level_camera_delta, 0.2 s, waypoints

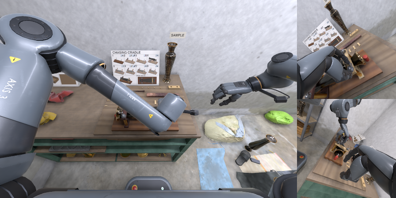R 352 382 333, -24 97 5, -95 -24 18, 20, tips 17 21 124, 26 72 125, 6 44 75, -13 41 66. L 91 440 302, 1 100 0, 2 0 -100, 13, tips 17 -26 123, 25 -67 125, 6 -44 75, -13 -40 67. Base. Head 0 47. Camera 604, 0 73 68, 100 0 0

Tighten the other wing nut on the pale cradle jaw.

R500500500500500500499t500500500i500501500m500500499r500500500 L499501500500504500499t500499500i500502500m500500500r500500500 B500500500
